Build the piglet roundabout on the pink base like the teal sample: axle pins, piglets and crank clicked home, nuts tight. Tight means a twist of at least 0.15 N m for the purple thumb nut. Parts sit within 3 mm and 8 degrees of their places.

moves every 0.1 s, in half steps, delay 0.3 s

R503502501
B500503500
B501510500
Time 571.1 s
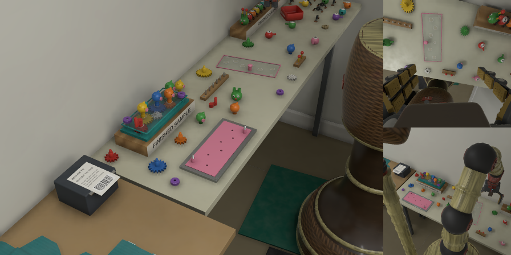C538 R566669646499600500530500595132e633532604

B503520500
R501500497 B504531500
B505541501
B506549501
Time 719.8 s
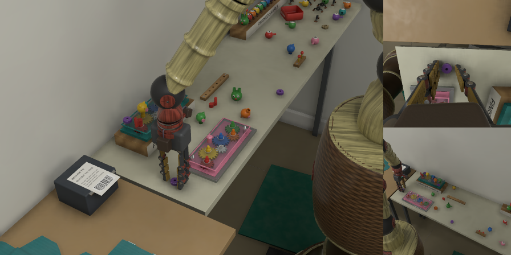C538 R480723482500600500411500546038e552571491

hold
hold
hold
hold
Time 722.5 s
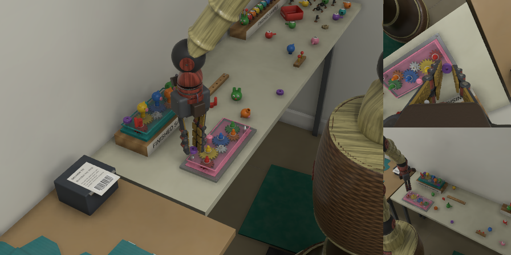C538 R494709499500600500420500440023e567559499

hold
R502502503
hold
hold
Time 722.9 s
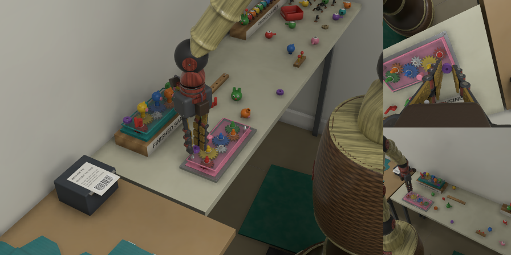C538 R494710499500600500421500438023e567559499

R498506508
R493512514
R493518514
R497518509
R501516504
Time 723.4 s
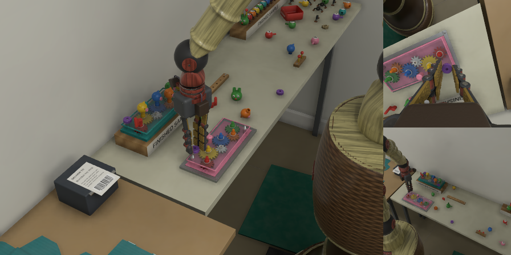C538 R494711500500600500421500438023e566560500

R501512502
R503510501
R504510502
hold
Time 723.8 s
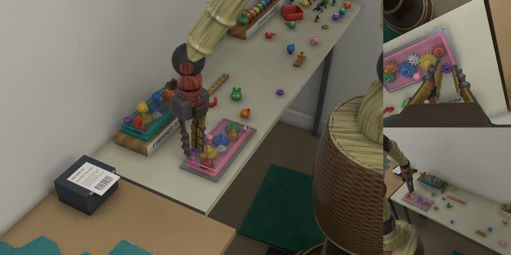C538 R493714501500600500421500438023e564562500

hold
hold
hold
R504502502
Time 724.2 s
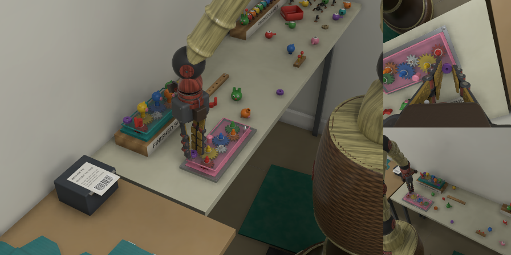C538 R493715501500600500421500438023e563563500

R504504502498504501500
R502506503500514500500
R501504502500530500500
R503502501500560500500
R504502502500590500500
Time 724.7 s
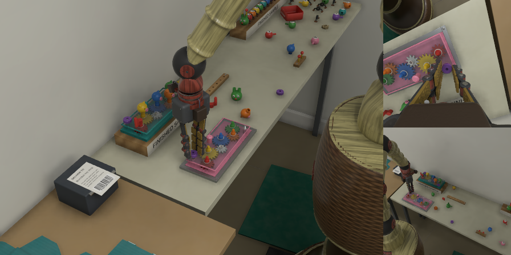C538 R493716501500600500419500442023e563563500

R504502502500606500500
R503502501500610500500
R503502501500610500500
R503502501500608500500
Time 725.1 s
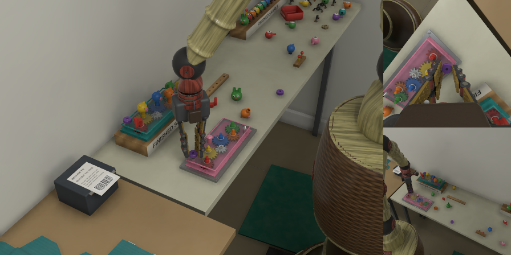C538 R493716501500600500400500493023e563563500

R501502502500608500500
R501502502500610500500
R501502502500610500500
R501502502501610502500
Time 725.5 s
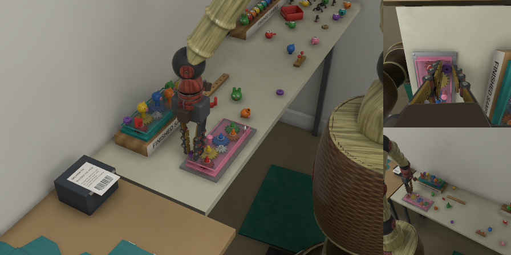C538 R493716501500600500424500565023e562563500

R501502502501608502500
R501502502501608502500
R501502502500610500500
R501502502500610500500
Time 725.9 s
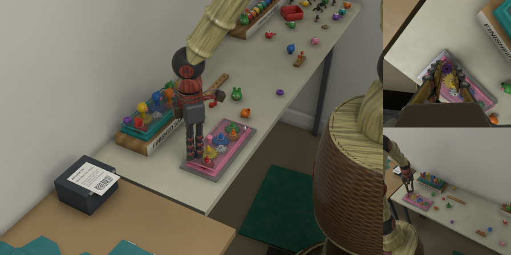C538 R493716501500600500500500600023e562563500

R501502502501610502500
R501502502501610502500
R501500502501608502500
R499500503500608500500
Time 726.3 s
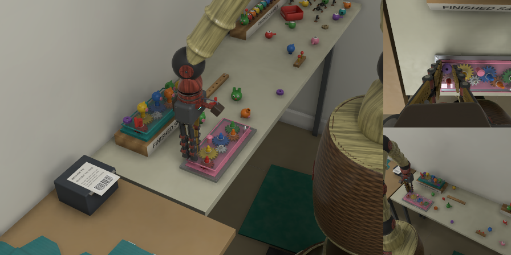C538 R493716501500600500563500577023e563563500

R499500503500610500500
R501500502500610500500
R502500503500610500500
R502500503502608499500
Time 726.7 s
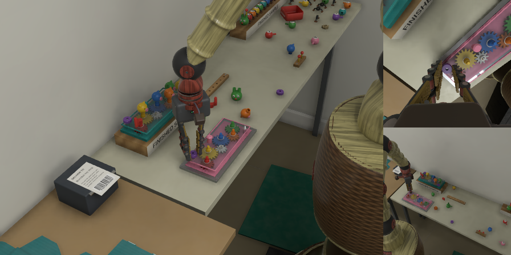C538 R493716501500600500599500511023e563563500

R502500503502608499500
R504500502502608499500
R504500502501610502500
R504500502501602502500
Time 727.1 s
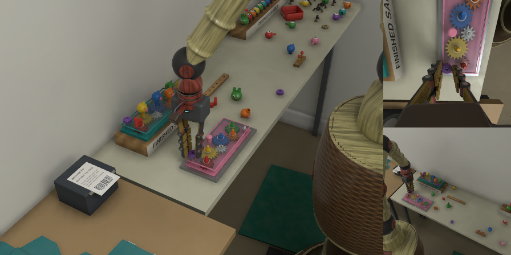C538 R493716501500600500579500439023e562563500

R504500502500566500500
R502500503500526500500
hold
Re453522480
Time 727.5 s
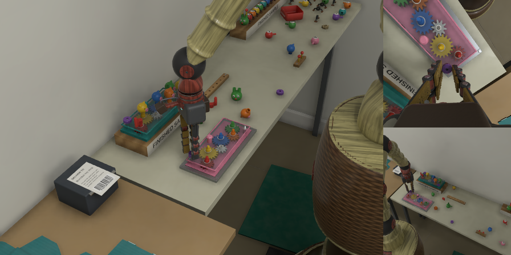C538 R493716501500600500524500403023e563563500

hold
R501500502500500500500
hold
R504500502500500500510
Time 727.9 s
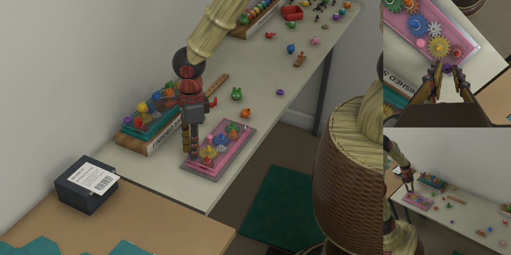C538 R493716501500600500522500403023e562563500

R504500502500500500505
R504500502500502500500
hold
hold
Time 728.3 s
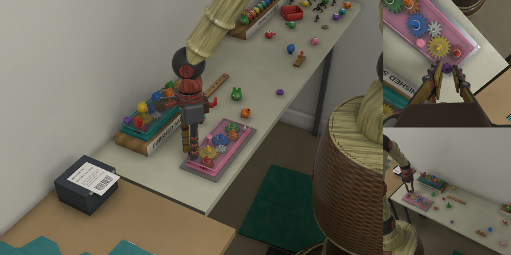C538 R493716501500600500522500402023e562563500

hold
hold
hold
hold
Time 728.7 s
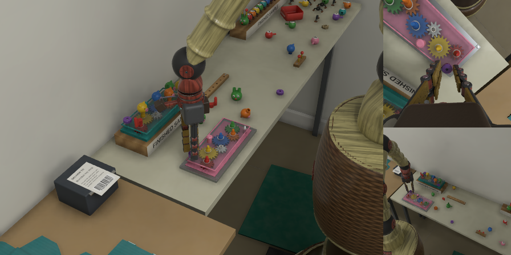C538 R493716501500600500521500402028e562563500

R502500503500494500500
R502500503500482500500
R502500503498446501500
R504500502497412499500
R504500502497394499500
R501500502498390501500
R501500502498388501500
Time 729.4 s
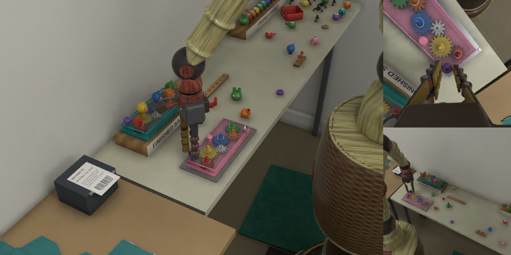C538 R493716501500600500545500411028e562563500

R504500502498388501500
R504500502497388499500
R502500503497388499500
R502500503500388500500
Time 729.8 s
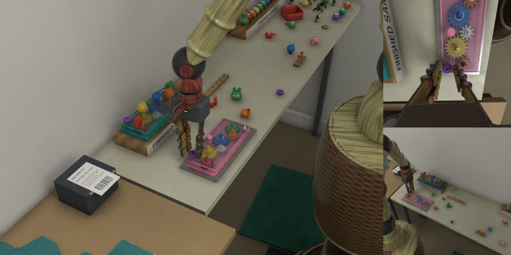C538 R493716501500600500597500478028e563563500

R502500503500388500500
R504500502497388499500
R502500503497388499500
R502502503498388501500
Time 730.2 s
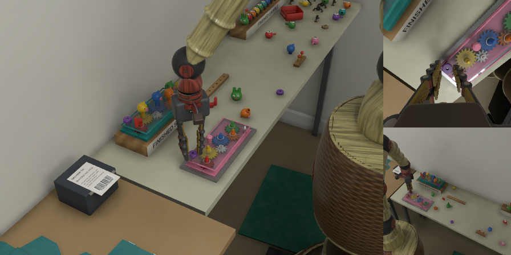C538 R493716501500600500589500545028e563563500

R502502503498388501500
R504500502497388499500
R504500502497388499500
R501500502498388501500
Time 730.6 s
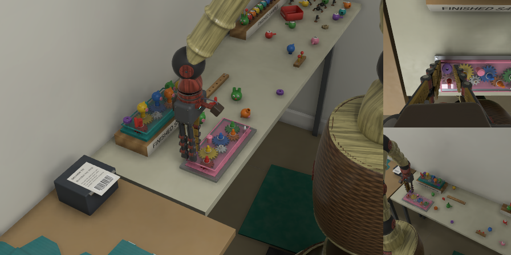C538 R493716501500600500521500598028e563563500

R502500503498388501500
R502500503500388500500
R504502502500388500500
R503502501498388501500
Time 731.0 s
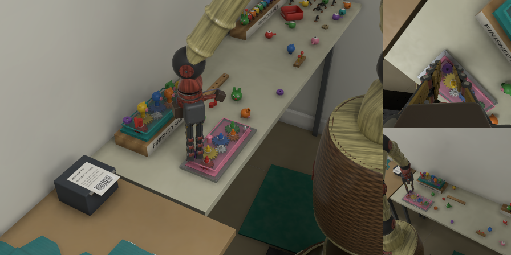C538 R493716501500600500454500589028e563563500

R502500503497390499500
R502500503497390499500
R502500503498388501500
R504500502498388501500
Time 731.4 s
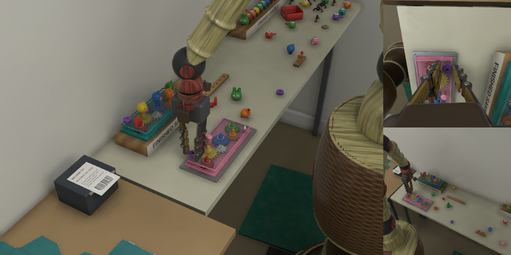C538 R493716501500600500404500529028e563563500

R504500502498388501500
R503500501498388501500
R501500502498396501487
R502500503500432500500
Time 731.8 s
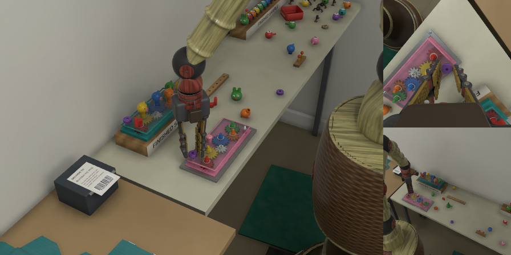C538 R493715501500600500417500445028e563563500

hold
R502502503500504500500
R501504502500522500500
R502504503500554500500
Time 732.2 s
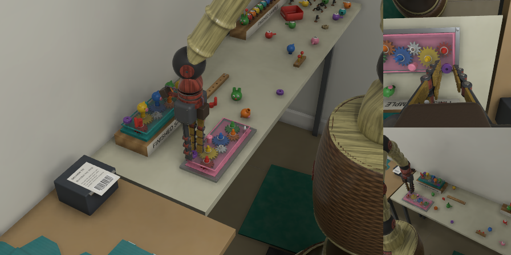C538 R493715501500600500453500412028e563563500

R502504503500588500500
R504504502500608500500
R504504502500612500500
R504504502500612500500
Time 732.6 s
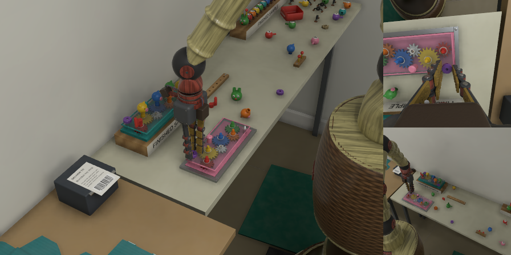C538 R493716501500600500433500426023e563563500

R504502502500614500500
R504502502500614500500
R503502501500614500500
R503502501500612500500
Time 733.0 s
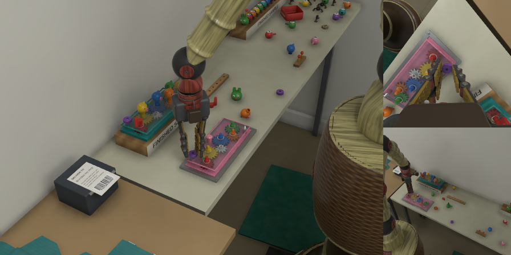C538 R493716501500600500400500495023e563563500

R504502502500610500500
R504502502500610500500
R504502502500612500500
R503502501500612500500
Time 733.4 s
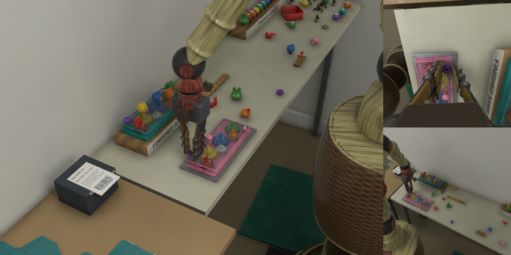C538 R493716501500600500427500568023e563563500

R503502501500612500500
R503502501500610500500
R501502502500610500500
R501502502500612500500
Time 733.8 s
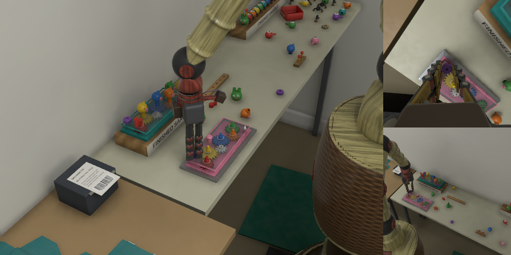C538 R493716501500600500497500600023e563563500

R501502502502612499500
R501502502502610499500
R501502502501610502500
R501502502501612502500
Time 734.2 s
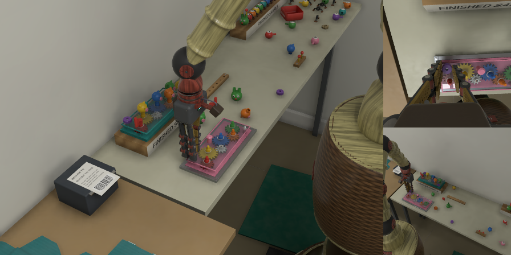C538 R493716501500600500569500573023e562563500

R501502502501612502500
R501502502501612502490
R501502502501610502500
R501502502501610502500
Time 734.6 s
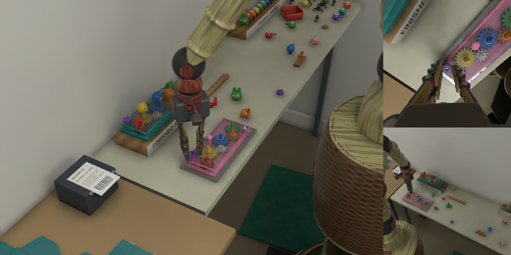C538 R493716501501600500600499503023e562563500

R501502502501612502500
R502502503501612502500
R502500503501604502510
R502500503501568502505
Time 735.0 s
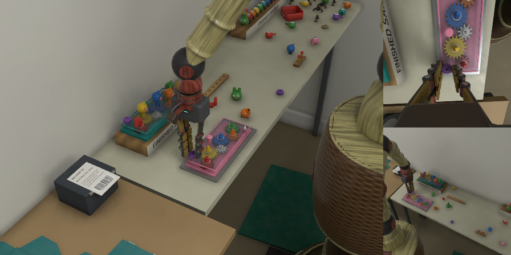C538 R493716501501600500573500431023e562563500

R502500503500528500500
hold
hold
hold
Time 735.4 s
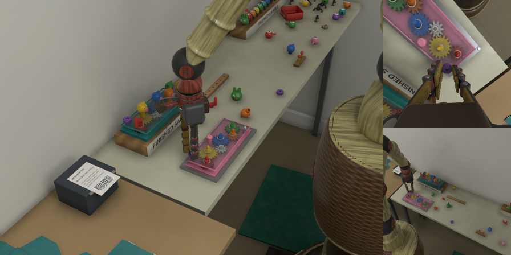C538 R493716501500600500521500402024e563563500

hold
hold
hold
R501500502498494501500
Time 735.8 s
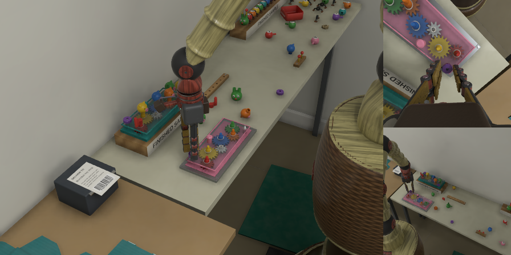C538 R493716501501600500521500402028e563563500

R501500502498482501500
R504500502498448501500
R504500502498412501500
R504500502498392501500
R502500503500388500500
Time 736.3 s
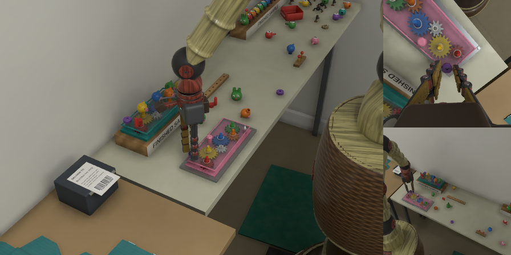C538 R493716501500600500537500407028e563563500

R502500503499388498500
R502500503497388499500
R502500503497388499500
R504500502498388501500
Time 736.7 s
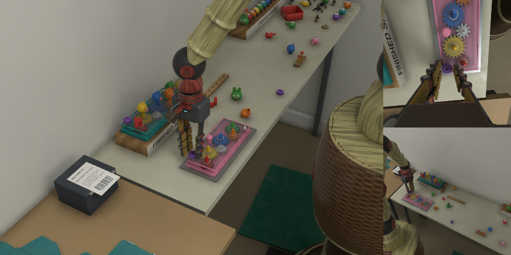C538 R493716501500600500591500459028e563563500

R504500502498388501500
R504502502497388499500
R502502503497390499500
R502502503498390501500
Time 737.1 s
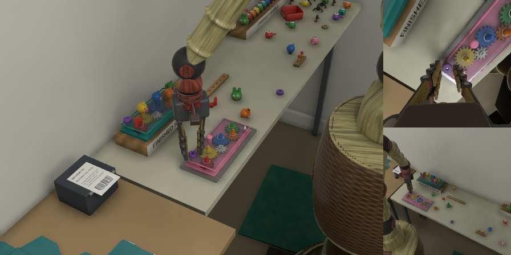C538 R493715501500600500593500536028e563563500

R502500503498388501500
R504500502500388500500
R501500502500388500500
R501502502497388499500
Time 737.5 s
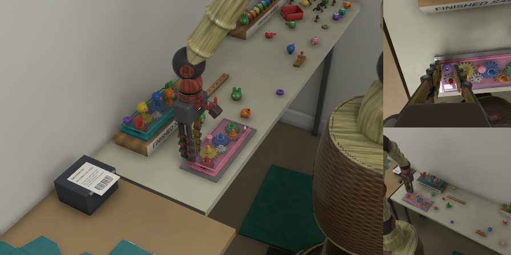C538 R493716501500600500540500591028e563563500

R502500503497388499500
R505500504497388499500
R504500502498388501500
R504500502498388501500
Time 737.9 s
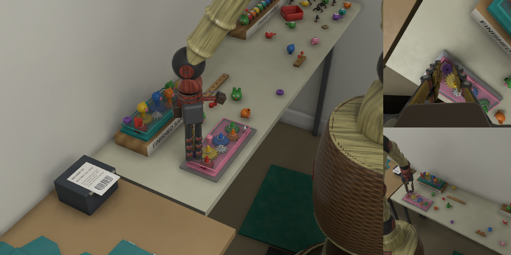C538 R493716501500600500463500593028e563563500

R501500502498388501500
R502500503500388500500
R502502503500388500500
R504502502497388499500
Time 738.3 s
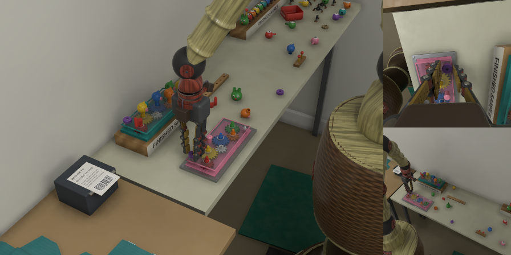C538 R493715501500600500408500539028e563563500

R504502502497388499500
R502500503498388501500
R501500502498388501500
R503500501498396501488
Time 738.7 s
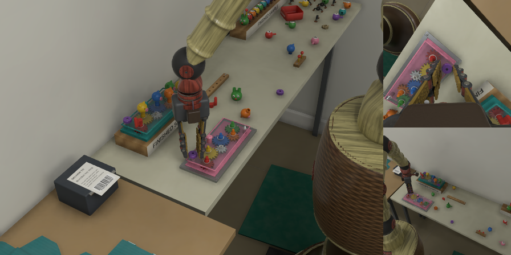C538 R493716501500600500407500462028e563563500

R504500502498432501500
R504500502500474500500
R502502503500504500500
R502504503500520500500
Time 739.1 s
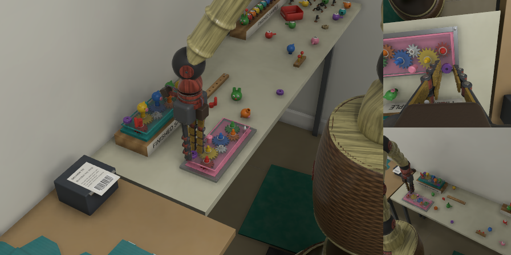C538 R493716501500600500452500412028e563563500

R502504503500554500500
R504502502500588500500
R504502502500608500500
R504502502500612500500
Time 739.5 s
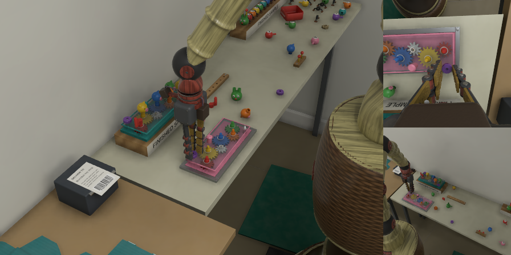C538 R493716501500600500439500421024e563563500

R504502502500612500490
R504502502500612500500
R504502502500612500500
R503502501500610500500
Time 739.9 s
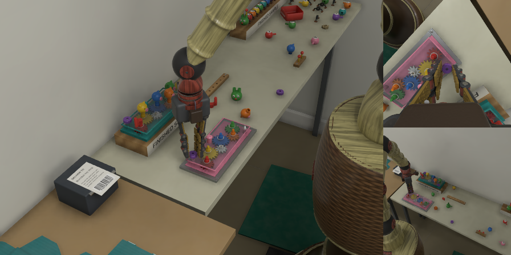C538 R493716501500600500401500486023e563563500

R503502501500610500500
R501502502500612500500
R501502502500612500500
R501502502500612500500
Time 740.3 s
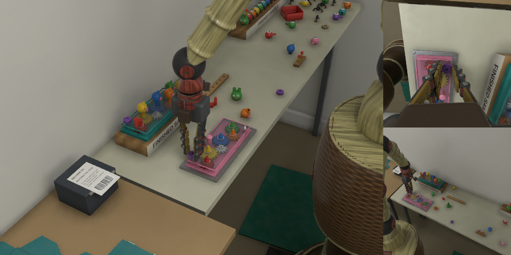C538 R493716501500600500420500560023e563563500

R501502502500612500500
R501502502501610502500
R501502502501610502500
R501502502501612502500
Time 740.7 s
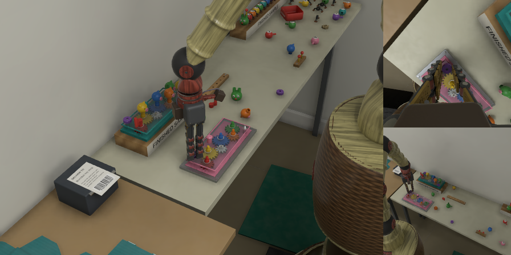C538 R493716501501600500487500599023e563564500

R501502502500612500500
R501502502500610500500
R501502502500610500500
R501500502501612502500
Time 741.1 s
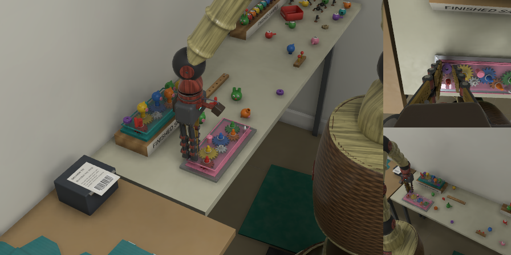C538 R493716501500600500561500579023e563564500

R501500502501612502500
R501500502500612500500
R501500502500612500500
R502500503500612500500
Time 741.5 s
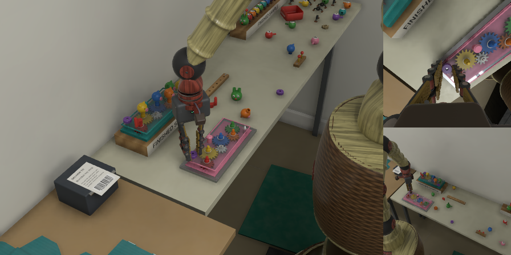C538 R493716501500600500599500513023e563564500

R502500503500610500500
R502500503500610500500
R502500503503610501500
R502500503502604499510
